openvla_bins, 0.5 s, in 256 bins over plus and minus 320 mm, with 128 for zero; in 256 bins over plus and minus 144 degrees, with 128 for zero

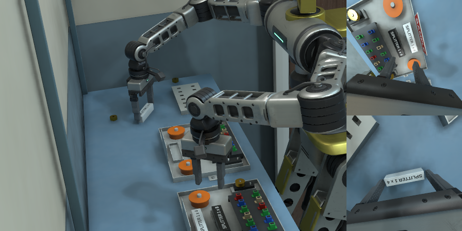R -99 -23 1969, 9 88 46, -33 46 -82, 110. L 88 157 1395, 10 88 46, -91 -11 41, 47. Base. Camera 897, -10 -88 -46

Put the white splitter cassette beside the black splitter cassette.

128 128 128 128 128 128 218 128 128 128 128 128 128 109 128 128 128
